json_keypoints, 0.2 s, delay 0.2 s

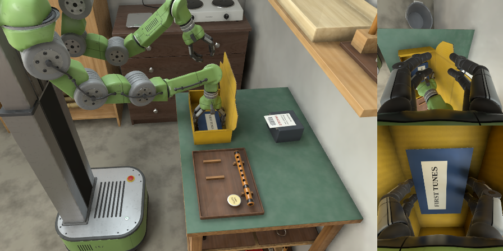R 575 45 18, 0 0 -100, -100 -2 0, 103, tips 18 -59 147, 18 60 147, -18 60 148, -18 -59 148. L 570 235 248, 50 1 -86, 86 1 50, 34, tips 18 25 147, 18 -25 147, -18 -25 147, -18 25 146. Base. Camera 422 -909 894, 4 73 -68, 100 -6 0
{"right": {"points": [574.4, 45.0, 137.9, 636.1, 46.4, 18.1, 513.4, 43.9, 17.7], "thumb": [18.4, -58.6, 147.4], "index": [18.4, 60.1, 147.3], "middle": [-18.4, 59.6, 147.6], "ring": [-18.4, -58.8, 147.9]}, "left": {"points": [510.0, 233.7, 351.4, 593.8, 235.5, 261.3, 546.8, 234.8, 234.0], "thumb": [18.4, 25.5, 146.5], "index": [18.4, -24.9, 146.6], "middle": [-18.4, -24.9, 146.6], "ring": [-18.4, 25.0, 146.5]}, "base": [0.0, 0.0, 0.000]}

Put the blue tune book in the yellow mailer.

{"right": {"points": [573.5, 45.0, 136.5, 636.3, 46.2, 16.8, 511.8, 43.8, 16.2], "thumb": [18.4, -59.5, 147.4], "index": [18.4, 60.6, 147.3], "middle": [-18.4, 62.4, 148.6], "ring": [-18.4, -61.3, 147.9]}, "left": {"points": [510.4, 233.6, 351.3, 594.2, 235.5, 261.2, 546.9, 234.8, 233.8], "thumb": [18.4, 25.4, 146.5], "index": [18.4, -25.0, 147.0], "middle": [-18.4, -25.0, 147.0], "ring": [-18.4, 25.0, 146.9]}, "base": [0.0, 0.2, 0.000]}
